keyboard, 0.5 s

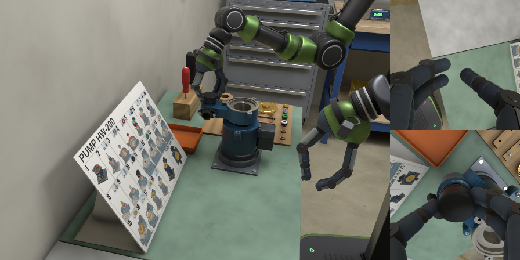R 52 528 1080, 2 100 0, 82 -2 57, 36, tips 0 -27 145, 12 26 146, -12 27 147. L 234 447 569, -36 91 -23, -84 -20 51, 13, tips 0 15 145, 12 -14 147, -12 -15 147. Base. Camera 740, 1 52 85, 100 -2 0

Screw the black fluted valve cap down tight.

R> s1 q28 z10 thumb 0 -18 3 index 0 14 2 middle 0 16 2 L> x1
